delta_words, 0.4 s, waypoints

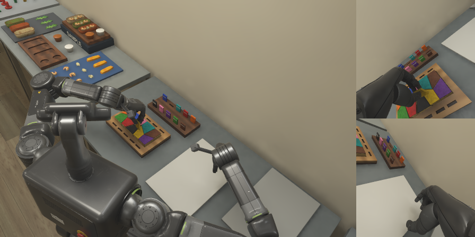R 205 873 590, -1 100 0, 30 0 95, 34, tips 15 13 124, 15 81 126, 6 43 74, -10 40 66, -22 39 60. L -127 867 795, 1 100 1, -72 1 -69, 2, tips 15 -38 124, 24 -54 126, 6 -56 125, -10 -42 56, -22 -41 51. Base. Camera 986, 4 73 69, 100 -6 0

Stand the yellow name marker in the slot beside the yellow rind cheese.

R right 0 open 1t500500500i500500500m500500500r500500500l500500500 L left 30 down 24 near 45 tipnear 1 close 2t502489496i498506498m500504498r499499499l501501501 B500500500
